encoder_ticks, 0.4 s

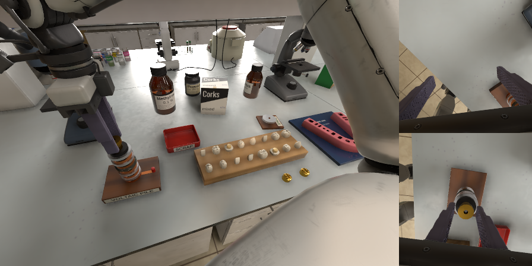R joints 135 0 -130 77 -34 74 158, 473 -7 183, 0 0 -100, 95 -30 0, 44. L joints 113 41 -91 80 105 -107 -97, 505 257 230, 0 0 -100, 67 -74 0, 128. Torso joints 376. Base. Head -32 43. Camera 140 -44 451, 62 -39 -68, -53 -85 0
3582,2050,568,2920,1656,2887,3850,44,3334,2516,1014,2960,3243,833,945,128,376,0,0,2048,1683,2536

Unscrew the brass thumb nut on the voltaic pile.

3582,2050,569,2920,1656,2886,3851,4,3333,2516,1014,2960,3242,834,946,128,376,0,0,2048,1683,2536
